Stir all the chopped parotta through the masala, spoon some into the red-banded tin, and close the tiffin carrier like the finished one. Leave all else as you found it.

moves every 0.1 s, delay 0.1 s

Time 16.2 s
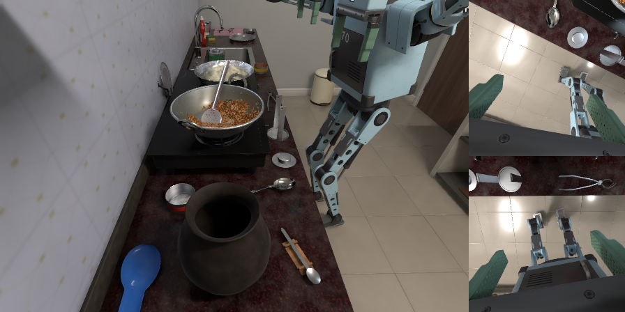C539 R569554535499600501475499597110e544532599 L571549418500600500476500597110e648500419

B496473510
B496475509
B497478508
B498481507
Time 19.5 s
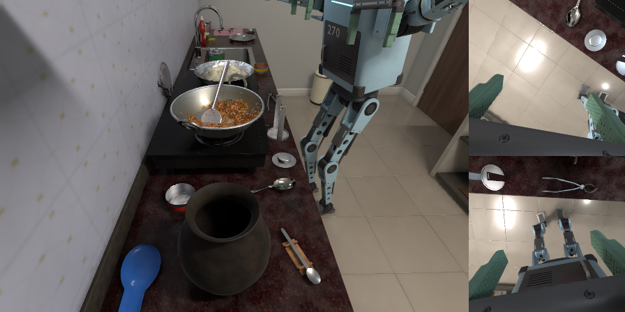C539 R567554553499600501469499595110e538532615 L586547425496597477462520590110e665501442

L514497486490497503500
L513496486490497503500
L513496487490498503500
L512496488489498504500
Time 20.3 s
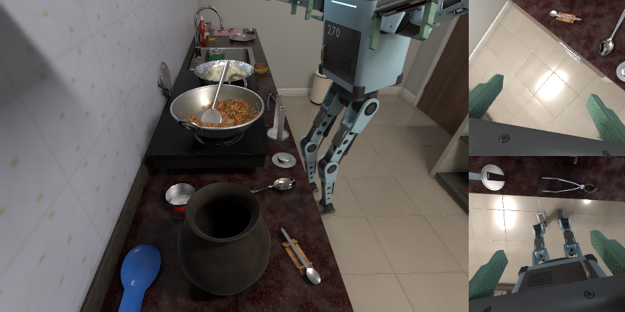C539 R567554553499600501469499595110e538532615 L598543413488584448452541578110e681508441

L503492494489500509500e515517497
L494493496489502514500
L477494500492506520500
L461493505497511525500e503525490
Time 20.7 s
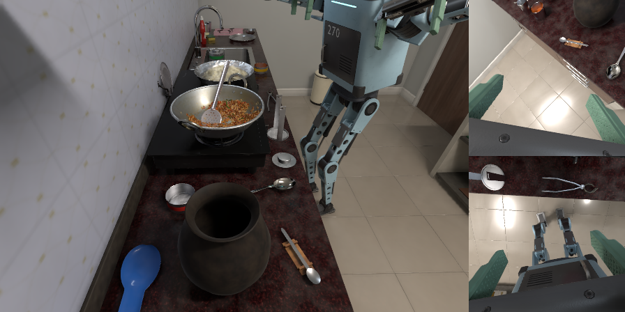C539 R567554553500600501469499595110e538532615 L599541410476571434445546570110e688516439

L452494511501515526500e498524490
L450491517503516525500e495522490
L452489521505517524500e492520491
L455484525506518525500e493520492
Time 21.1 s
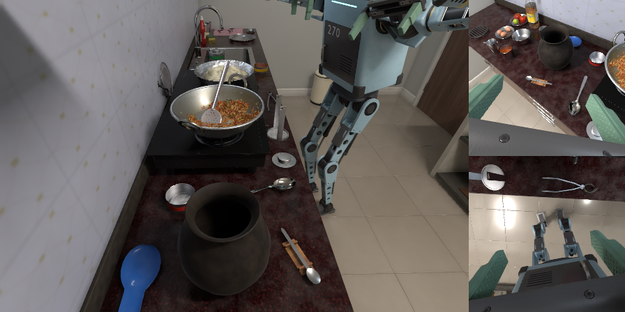C539 R567554553500600501469499595110e538532615 L580538414439554442446526580110e687527435

L459481528506519524500e491520492
L462478532507520524500e489521492
L466474536507520524500e489521492
L471472540507521524500
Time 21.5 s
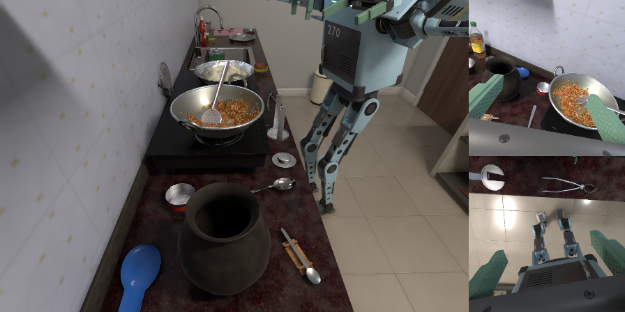C539 R567554553499600501469499595110e538532615 L562529426410530467466501594110e683536431

L478470543507522523500
L484470545507522523500
L491468547506523523500
L498469548506524522500
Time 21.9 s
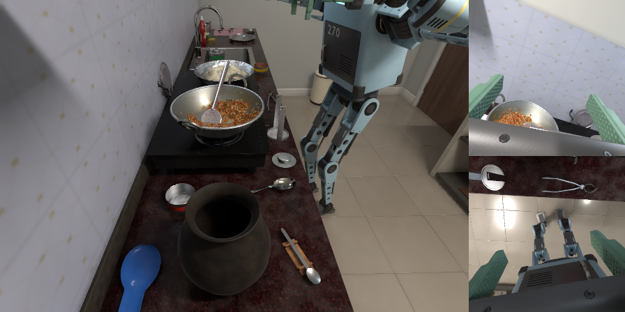C539 R567554553499600501469499595110e538532615 L551516445400497500501485599110e676545428

L505469549505525521500
L512471549502525521500
L519472549498525523500
L525477551489522527500
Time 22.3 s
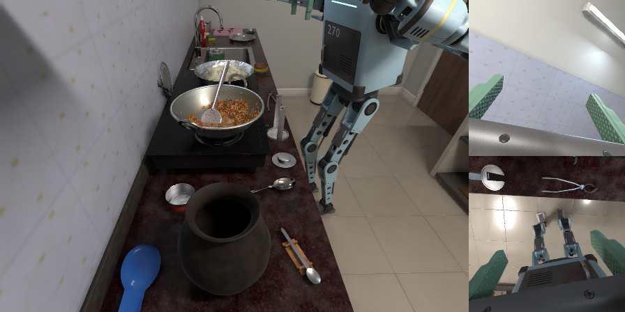C539 R567554553499600501469499595110e538532615 L552503466413465535542486590110e668552426

L529486551477514531500
L527497547470506533500
L523505541467500534500
L518512536466496535500
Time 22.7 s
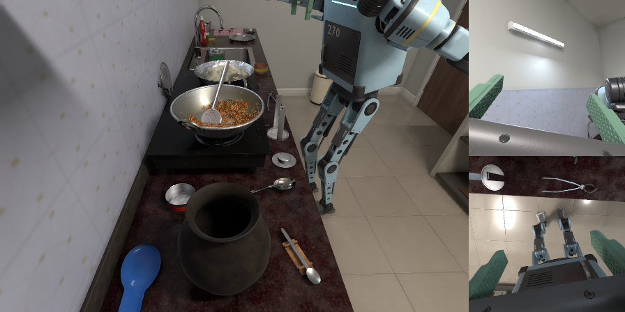C539 R567554553499600501469499595110e538532615 L564497488444450566557535575110e659556426

L515518532467496535500
L514522530468497535500e489498500
L511526528469497533500e490495500
L510528525469498533500e490497500
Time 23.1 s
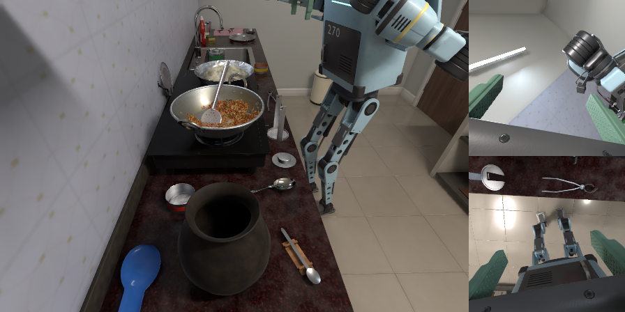C539 R567554553499600501469499595110e538532615 L570504503463465586519588544110e653556426

L507531521470500532500e487498501
L504532518471501532500e489496501
L502534514471502531500e489495501
L500534510471503529500e489495501
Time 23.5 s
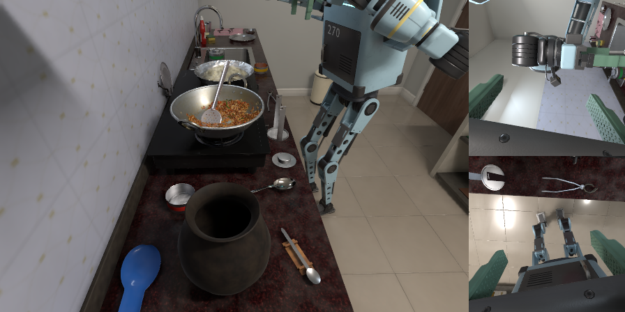C539 R567554553499600501469499595110e538532615 L574517513473493596471596499110e648555426

L497535506472504528500e489496501
L495532503473504527500e490495501
L493531499473505525500e490495501
L491529496474506524500e490494502
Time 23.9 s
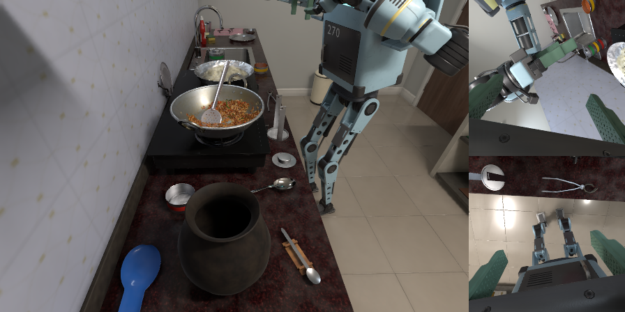C539 R567554553499600501469499595110e538532615 L572532516474524594433566465110e644553426

L490527494475506523500e492494502
L489525491475506520500e492494501
L488523489475506519500
L487519488477506518500
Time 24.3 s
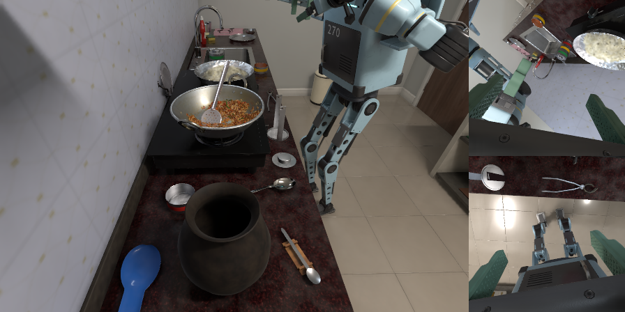C539 R567554553499600501469499595110e538532615 L568545513470549582414523455110e640551427

L488516487478505516500
L488514486478505515500e495493501
L488512485480505513500e495492502
L487509485481505512500e494494502
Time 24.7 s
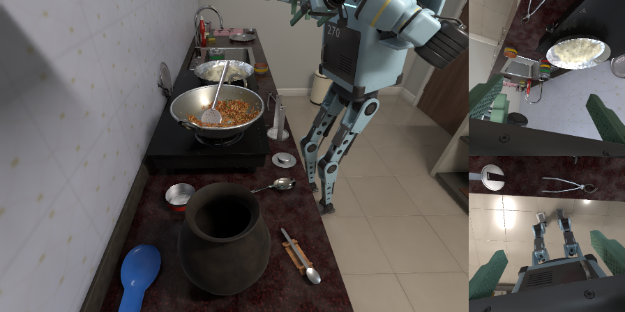C539 R567554553499600501469499595110e538532615 L563552508461567564409485461110e637549428

L488507485482505511500e494495502
L489506486483504510500e496495501
L490504487484503509500
L491502488486503507500
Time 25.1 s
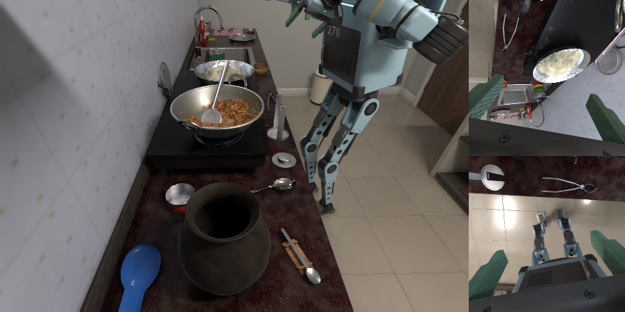C539 R567554553499600501469499595110e538532615 L557556501454575547411460476110e635546428

L492501488487503506500
L493501489488503506500
L494500491490502505500
L495500493492501504500
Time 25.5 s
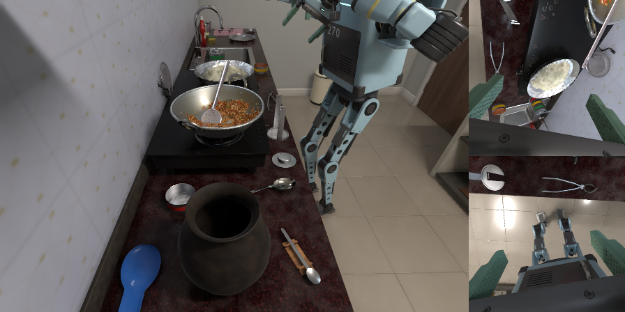C539 R567554553499600501469499595110e538532615 L554556496448578533415448490110e633545429

L496499494494501503500
L497499495495501502500
L498500497496501501500
L498500498
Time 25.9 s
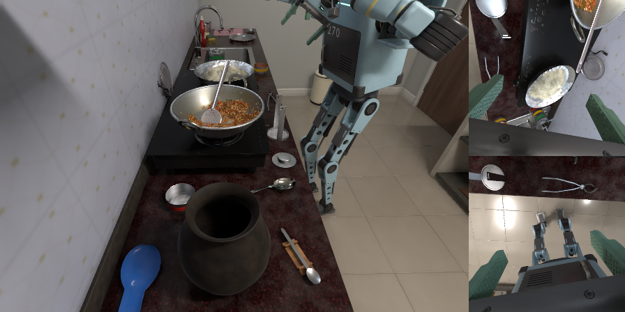C539 R567554553499600501469499595110e538532615 L552556493445579526418443497110e632544429

L499500499499500501500
hold
hold
hold
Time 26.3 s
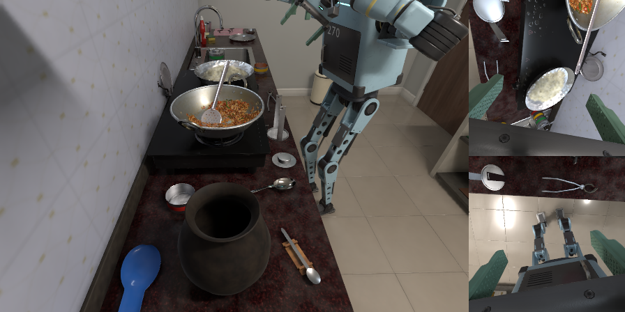C539 R567554553499600501469499595110e538532615 L552556492444579525418442499110e632544429

R495501508e499495512 L498504508500500500497
R488502517500499501500e499490527 L495509518500500500489
R480502529500498501500e501485543 L491515531
R475502537500498501500e505482554 L488518539500500500492
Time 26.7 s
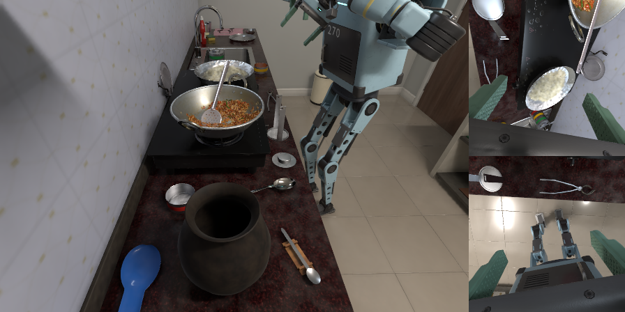C539 R565555556499600501469499595110e538530621 L551558496444579525418442499099e629544430

R471504542500498501500e509483560 L487522545
R471503544500497501500e513485559 L487522546501500500491
R471503544e516489556 L487523546
R471503544500498500500e515500548 L487523545500500500492
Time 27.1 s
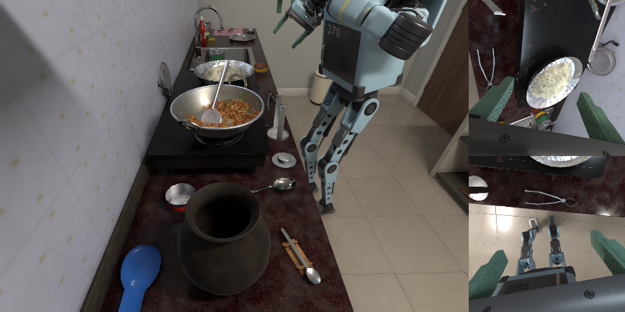C539 R553556574498600500465499594110e541522646 L545567515444579525418443498082e613546438

R471503544500497501500e514509543 L487522545
R470504544501497501500e516507540 L487523546500500500492
R470504544501498500500e517507536 L487523546
R471503544500498500500e516512532 L487522545501500500492
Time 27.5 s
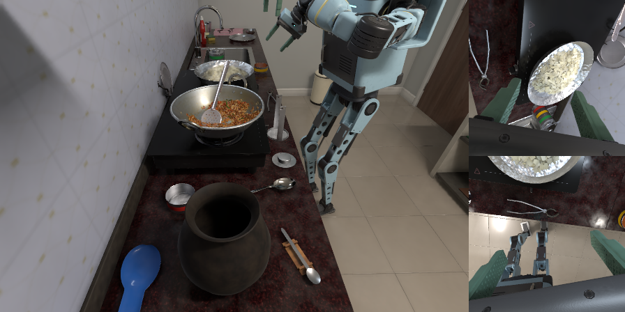C539 R540558593497600500462499592110e548524667 L539578535444579525418443498066e596550451

R471503544500497500500e515514529 L487522546
R471504544501497499500e514513525 L487524546500500500492
R472505543501497499500e512512520 L488527544
R475502538500497500500e512509517 L490528541500500501496
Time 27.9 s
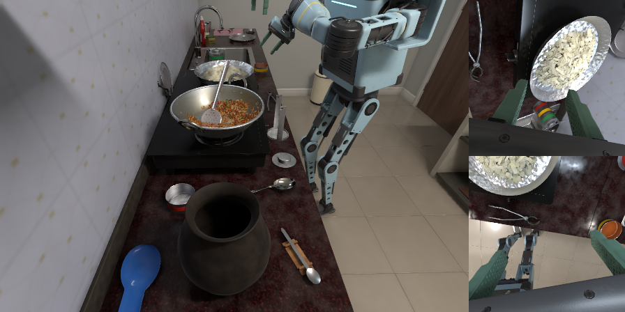C539 R527559613499600500458499591110e555530680 L532589555445580525417444498050e583555468

R481503529500498500500 L494535535
R487501519500498500500 L497536527
R494500509 L499530517
R498500502 L500520510
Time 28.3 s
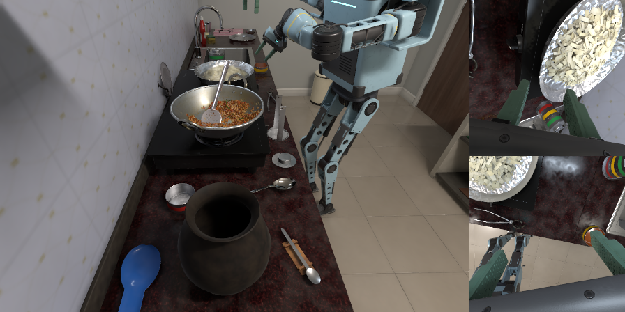C539 R518560626500600500454500589110e559533685 L529603571444580524418443498046e578563483

L500510505501500500500
hold
hold
hold
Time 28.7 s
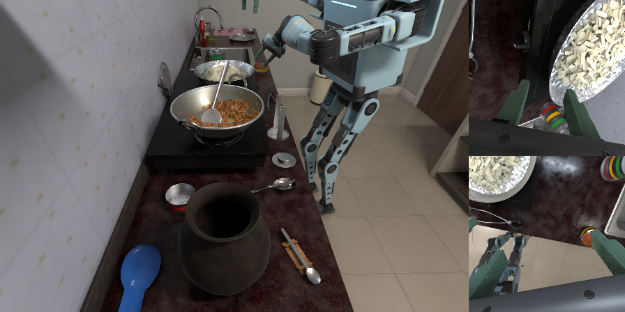C539 R518560627500600500454500589110e559533685 L529609574444579525418443498046e577566486

L494506497
L487513495500501500494
L483517495
L482518496500500500492
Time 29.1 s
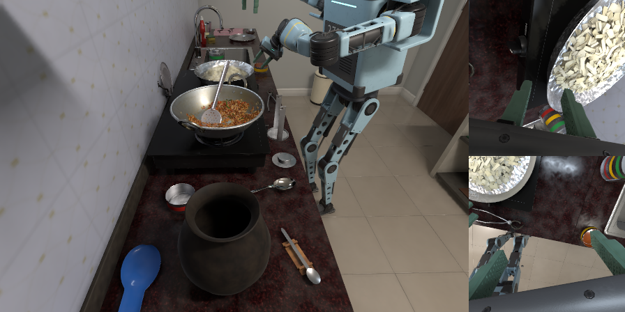C539 R518560627500600500454500589110e559533685 L525612572445579525418443498040e578568485

L484519498
L487518500500500500493
L489516500
L491513500
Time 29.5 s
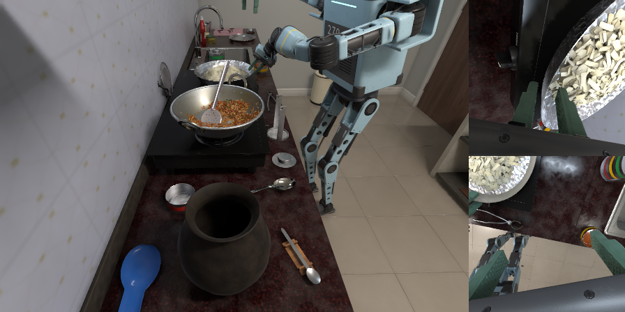C539 R518560627500600500454500589110e559533685 L518620571445579525418443498025e578571487

L494508500
hold
hold
L501499500500500501475
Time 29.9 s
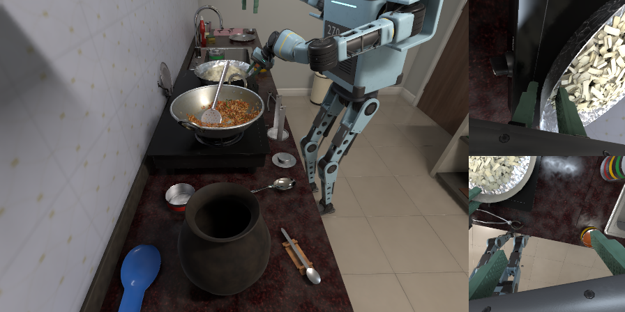C539 R518560627500600500454500589110e559533685 L516623571445579525418443498025e578573488

hold
hold
hold
L498495499
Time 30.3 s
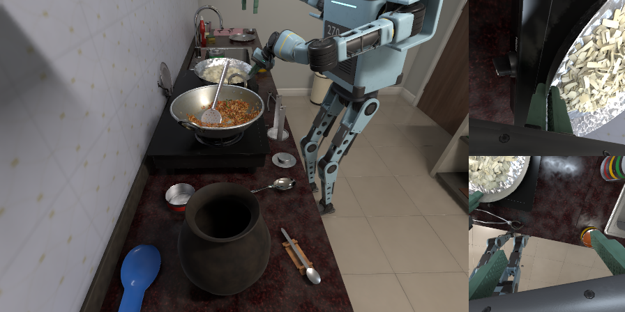C539 R518560627500600500454500589110e559533685 L517624571445580525418443498004e579573488

L500490502
L499480500
L499473500500500502500
L500471499
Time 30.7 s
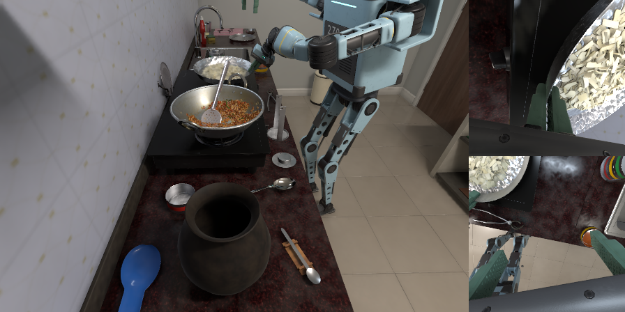C539 R518560627500600500454500589110e559533685 L517618571445580525417444498004e578571488

L500474500e497483498
L499479500
L499489500
L500496500
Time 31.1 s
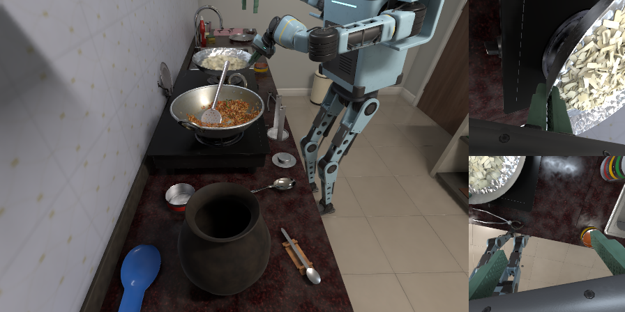C539 R518560627500600500454500589110e559533685 L517608571445580525417444498004e577564487

hold
hold
L500499500500500503500
hold
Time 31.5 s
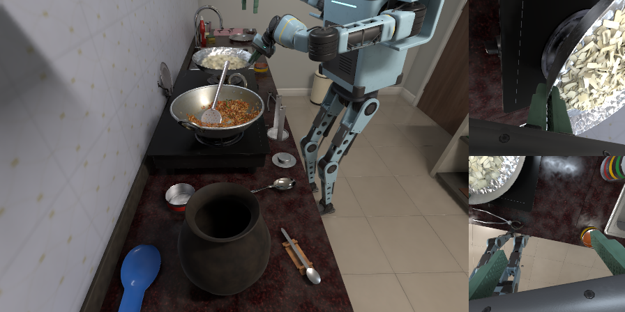C539 R518560627500600500454500589110e559533685 L516608571445580525417444498004e577564487

hold
hold
hold
hold
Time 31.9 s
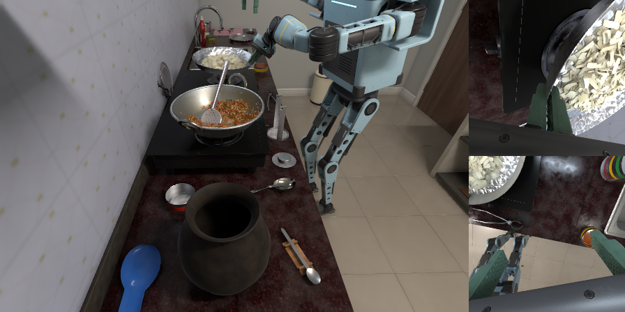C539 R518560627500600500454500589110e559533685 L517608571445579525418443498003e577564487

L500490500
L500479500499500500500
L500466501
L501458501499500500500
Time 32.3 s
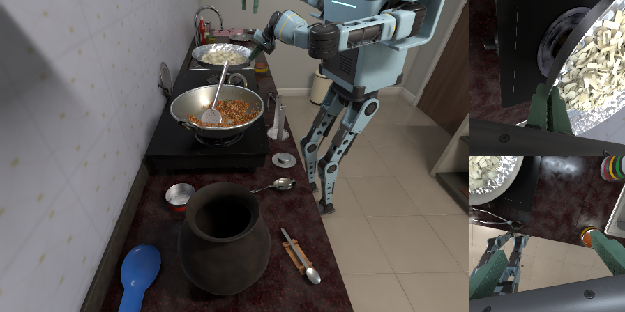C539 R518560627500600500454500589110e559533685 L517602571445580525417444499003e576561487

L501452495499500499500
L500453485499500499500
L499464470500500500500
L498477458501500500500
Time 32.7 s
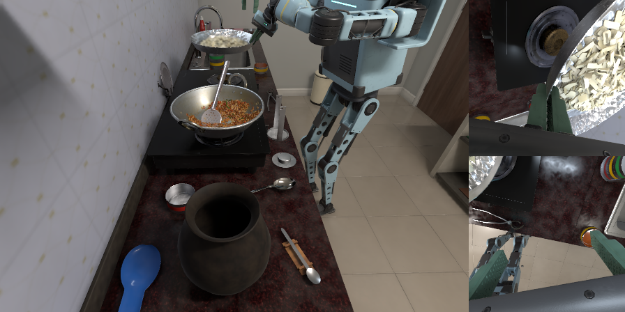C539 R518560627500600500454500589110e559533685 L517582567448582524416446499003e576550486

L497489450
L496495448501499503500
L497497447501499503500
L498498448502499502500
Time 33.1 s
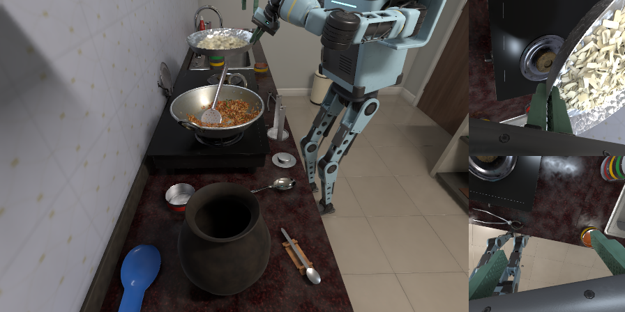C539 R518560627500600500454500589110e559533685 L516578545449582526415448499004e582549470

L497499448
L497500448502500502500
L498496450506500502500
L499493452510499503500
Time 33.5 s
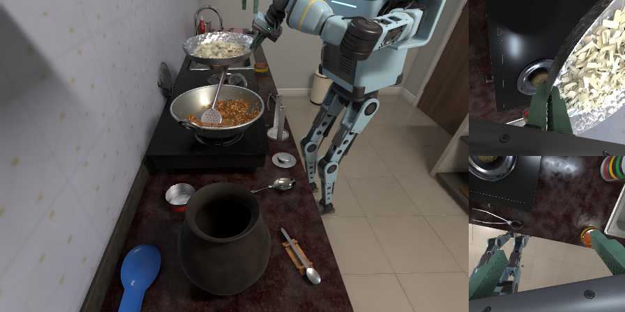C539 R518560627500600500454500589110e559533685 L516578522450581530415448497004e593552454

L499490456514498503500
L499489459516498503500
L499490467515498503500
L499490475513498503500
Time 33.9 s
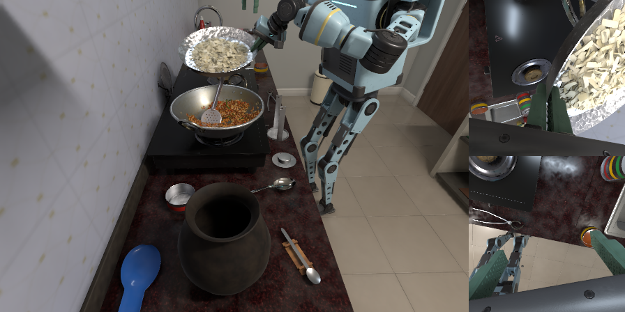C539 R518560627500600500454500589110e559533685 L516574504449572547415449485004e606557442

L499490482512499502500
L499491484512499502500
L500491485512498503500
L500491485512498503500
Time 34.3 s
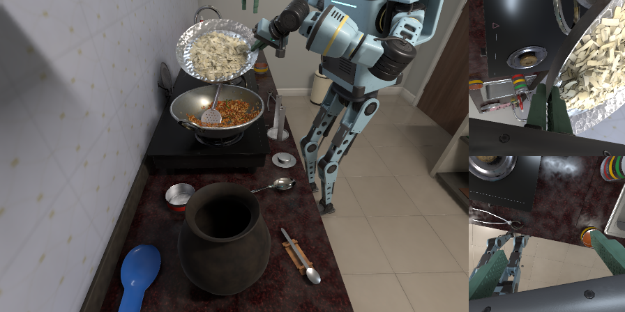C539 R518560627500600500454500589110e559533685 L516571496448561560415453475004e612561439

L500491485512499502500
L499492485512499502500
L499492486511499502500
L499491485512499502500
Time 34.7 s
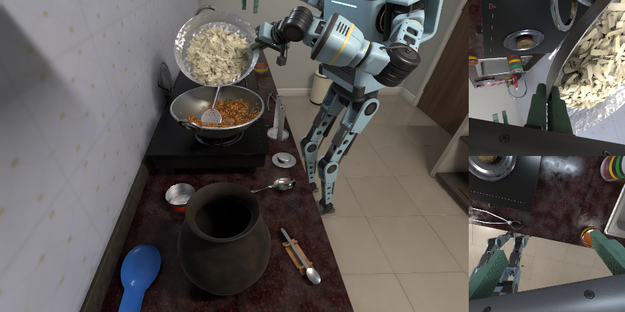C539 R518560627500600500454500589110e559533685 L516567489447547571416458466004e616565437

L500491485512499501500
L500492485512498501500
L500492486511499501500
L500492486510499502500
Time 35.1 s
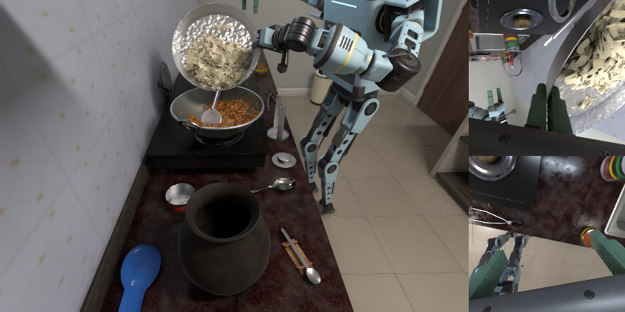C539 R518560627500600500454500589110e559533685 L516564483447533578416466458004e618569437

L500495492506499502500
L500498497502499501500
hold
hold
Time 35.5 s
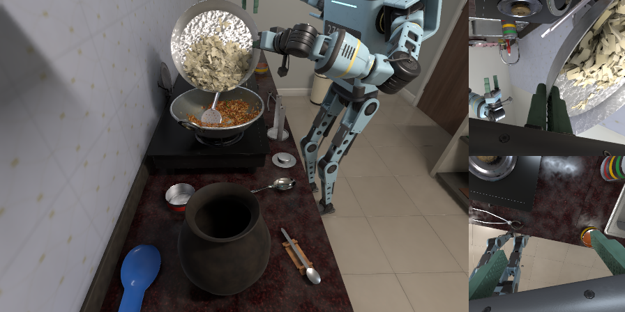C539 R518560627500600500454500589110e559533685 L516562480446526580417469454004e619571437

hold
hold
hold
hold
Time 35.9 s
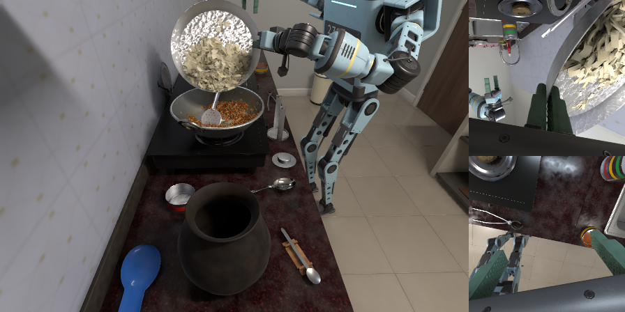C539 R518560627500600500454500589110e559533685 L516562480447526580417469455004e619571437

L500497494505500501500
L500493487510500501500
L499492484513500501500
L500493484512499501500
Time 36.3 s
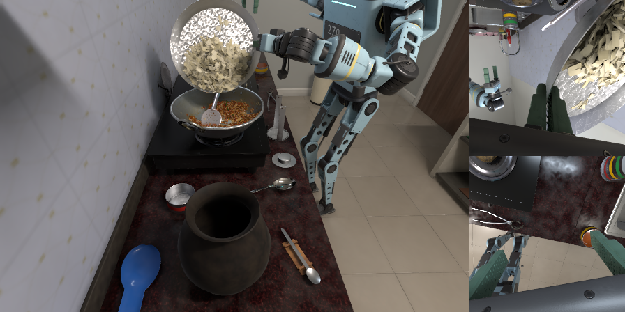C539 R518560627500600500454500589110e559533685 L516560477447517583416474452004e619573438

L500494485511499501500
L500493485512500501500
L500494485512500501500
L500495486512500501500
